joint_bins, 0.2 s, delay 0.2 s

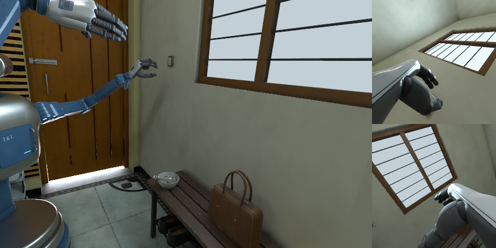R joints 105 28 -38 95 -105 77 -88, 664 5 905, 14 90 -40, 98 -8 16, 136, tips 21 -16 175, 30 148 177, 6 149 178, -18 150 173, -40 147 146. L joints 120 103 -86 112 10 -18 46, 621 744 764, 88 46 -5, -23 35 -91, 43, tips 21 -34 177, 33 -99 178, 9 -99 177, -14 -57 94, -30 -56 84. Torso joints 22. Camera 1137 -772 780, -15 95 -26, 98 18 7

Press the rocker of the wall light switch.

128 128 128 128 128 128 128 255 128 128 128 128 128 128 128 128 128 128 128 128 128 128 128 140 124 122 119 109 129 142 81 128 128 128 128 128 128 128 128 128 128 128 128 128 128 128 128
